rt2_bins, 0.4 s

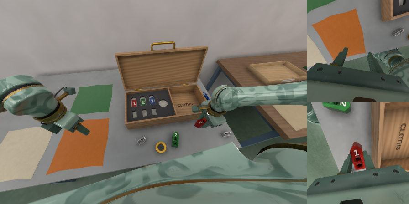R 271 -321 102, 0 1 -100, 100 0 0, 32. L 337 230 202, 0 0 -100, -58 -81 0, 60. Base. Head -14 54. Camera 120 -18 593, 56 -14 -81, -25 -97 0

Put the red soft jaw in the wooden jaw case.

0 150 158 142 127 128 78 255 128 128 128 128 128 128 116 128 128 128 128 128
